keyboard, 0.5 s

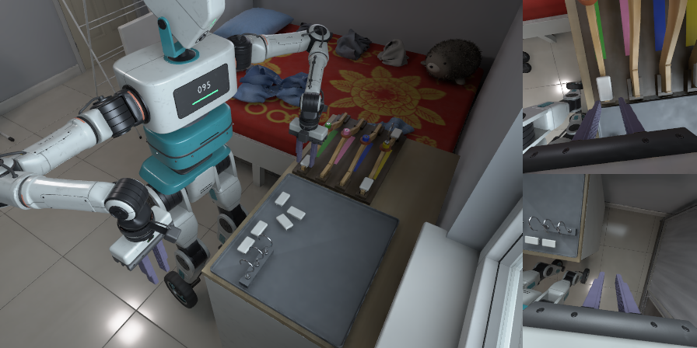R -252 743 430, 0 100 0, -52 0 -85, 26. L 151 913 991, 0 100 0, 84 -1 -54, 42. Base. Camera 1772, -1 70 71, 100 2 0

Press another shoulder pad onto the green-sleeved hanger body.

L> a55 f18 s96
